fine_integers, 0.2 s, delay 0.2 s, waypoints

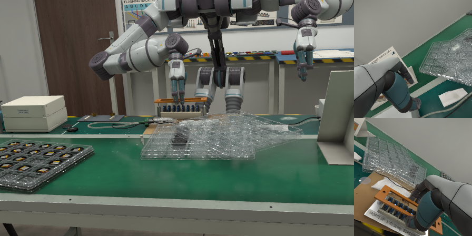R 519 -17 91, 1 2 -100, 99 17 1, 42, tips 21 23 153, 34 85 154, 9 86 154. L 580 480 208, 1 0 -100, -98 -17 -1, 30, tips 22 -23 153, 22 -93 155, 9 -54 92. Base. Camera 1962 519 441, -90 -35 -27, -34 94 -6
51941,-1736,9097,-20257,-23954,-256,4219,2139,2288,15291,3364,8504,15432,950,8590,15384,57992,47990,20800,-24016,20140,-108,2977,2172,-2331,15315,2169,-9250,15485,850,-5446,9237,0,0,0

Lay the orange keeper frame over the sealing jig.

52004,-1732,9090,-20270,-23936,-288,2761,2417,4707,14789,3197,7134,15054,889,7662,15077,57986,48016,20801,-24014,20139,-109,3091,2261,-2270,15317,2157,-9238,15485,844,-5398,9188,75,11,2
